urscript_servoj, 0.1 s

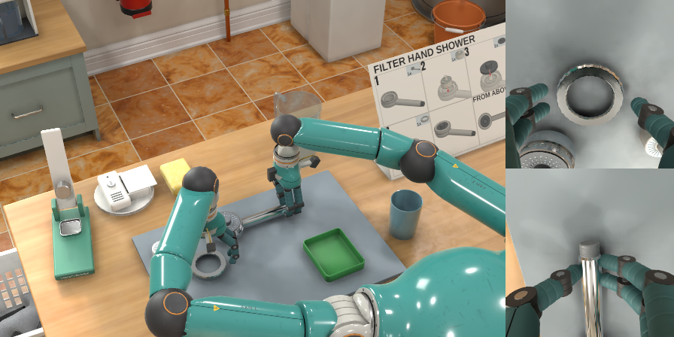R joints 134 3 -74 38 98 -97 -122, 515 189 35, 0 0 -100, -99 -11 0, 17, tips 0 -16 145, 12 18 146, -12 18 146. L joints 15 107 27 111 -72 95 114, 408 414 45, 1 0 -100, 13 99 0, 90, tips 0 54 145, 12 -53 147, -12 -52 147. Torso joints 368. Base. Camera -691 636 1351, 70 -21 -68, -31 -95 -2
servoj([2.3415, 0.0459, -1.2879, 0.6546, 1.7151, -1.6863, -2.1308]) # right
rq_move(221) # right
set_thumb([0.000, -0.016, 0.145]) # right
set_index([0.012, 0.018, 0.146]) # right
set_middle([-0.012, 0.018, 0.146]) # right
servoj([0.2536, 1.8736, 0.4627, 1.9318, -1.2490, 1.6556, 1.9853]) # left
rq_move(73) # left
set_thumb([0.000, 0.054, 0.145]) # left
set_index([0.012, -0.053, 0.147]) # left
set_middle([-0.012, -0.052, 0.147]) # left
set_torso([0.368])
set_base([0.000, 0.000, 0.0000])

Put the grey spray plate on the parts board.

servoj([2.3414, 0.0444, -1.2877, 0.6508, 1.7157, -1.6874, -2.1322]) # right
rq_move(250) # right
set_thumb([0.000, 0.012, 0.131]) # right
set_index([0.012, -0.009, 0.133]) # right
set_middle([-0.012, -0.009, 0.133]) # right
servoj([0.2629, 1.8856, 0.4694, 1.9181, -1.2333, 1.6702, 1.9809]) # left
rq_move(72) # left
set_thumb([0.000, 0.055, 0.145]) # left
set_middle([-0.012, -0.053, 0.147]) # left
